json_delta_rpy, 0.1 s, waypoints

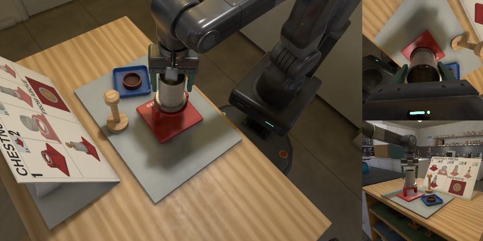R 473 -181 150, 0 1 -100, 66 -75 -1, 78. Camera 823 82 700, -44 -28 -85, -63 78 7

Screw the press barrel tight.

{"arm": {"position": {"x": 0.2, "y": 0.0, "z": -0.1}, "rotation": {"roll": 0.0, "pitch": 0.0, "yaw": 38.3}}}
